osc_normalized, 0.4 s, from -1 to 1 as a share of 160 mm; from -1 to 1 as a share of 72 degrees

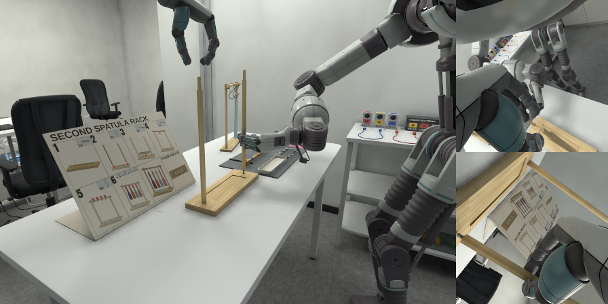R 628 141 164, 88 -47 -1, 47 88 -2, 10, tips 21 42 153, 30 72 154, 6 72 154. L 701 412 447, 0 -2 -100, 74 68 -1, 29, tips 21 -33 153, 34 -83 154, 9 -83 154. Base. Camera 420 1089 420, 27 -91 -30, -96 -28 -1

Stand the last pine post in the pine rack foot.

[-0.013, -0.001, -0.032, 0.000, 0.000, 0.000, 1.00, 0.000, 0.000, 0.000, 0.000, 0.000, 0.000, 0.000, 0.000, 0.000, 0.000, 0.000, 0.000, 0.000, 0.000, 0.000, 0.51, 0.000, 0.000, 0.000, 0.000, 0.000, 0.000, 0.000, 0.000, 0.000, 0.000, 0.000, 0.000]
